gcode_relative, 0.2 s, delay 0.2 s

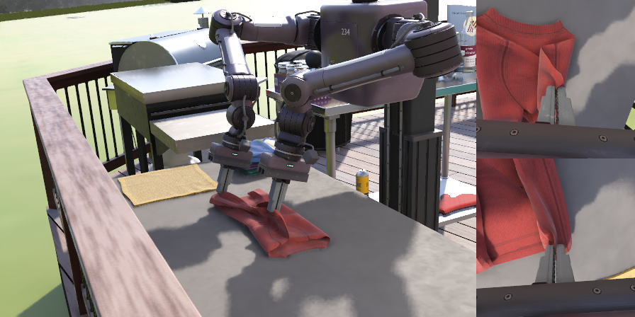R 513 -20 846, 34 0 -94, 94 0 34, 2. L 486 252 883, 32 0 -95, 95 -1 32, 2. Base. Camera 991 1312 1375, -35 -89 -30, -92 39 -7

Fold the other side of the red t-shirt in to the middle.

T1 G91 G1 X9.5 Y0.3 Z3.5 A0.0 B2.3 C0.0 S0.5
T2 G91 G1 X19.6 Y0.0 Z8.5 A0.3 B2.3 C0.0 S0.0
